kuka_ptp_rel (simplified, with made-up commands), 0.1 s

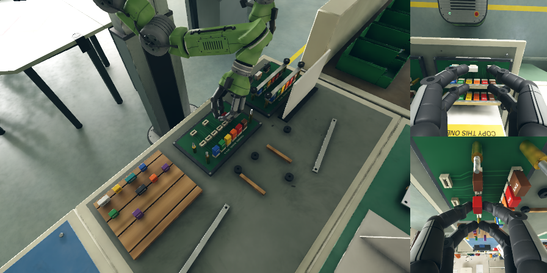R joints -24 10 19 74 84 152 131, 491 -148 935, 0 -54 -84, 100 0 0, 10, tips 18 -14 146, 18 12 147, -18 7 144, -18 -8 144. L joints -8 -37 79 73 63 -151 -19, 409 151 1013, 0 0 -100, 0 100 0, 32, tips 18 24 147, 18 -24 147, -18 -24 147, -18 24 147. Torso joints 822. Base. Camera 799 -498 1492, -43 37 -82, 72 69 -7

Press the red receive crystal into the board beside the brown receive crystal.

R: PTP_REL {A1 -0.02, A2 0.15, A3 -0.30, A4 -0.04, A5 0.32, A6 -0.35, A7 0.41}
R: GRIP(0.0)
R: SET_thumb({thumb_x 0.0, thumb_y 1.6, thumb_z -1.0})
R: SET_index({index_x 0.0, index_y -1.6, index_z -0.7})
R: SET_middle({middle_x 0.0, middle_y -1.8, middle_z -0.7})
R: SET_ring({ring_x 0.0, ring_y 2.0, ring_z -0.7})
L: PTP_REL {A1 0.05, A2 0.02, A3 -0.03, A4 0.00, A5 0.01, A6 0.01, A7 -0.05}
L: GRIP(30.9)
